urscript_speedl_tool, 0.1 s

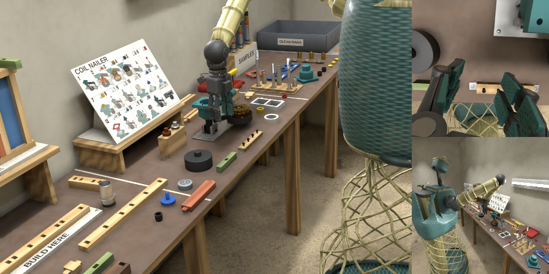R -7 700 1712, 0 100 1, 69 -1 72, 56. Base. Camera 845, -4 42 91, 100 9 0

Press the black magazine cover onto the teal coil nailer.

speedl(in_tool([-0.021, -0.226, -0.006, 0.01, -0.03, -0.11]), a=5)
rq_move(127)
set_base([0.000, 0.000, 0.00])
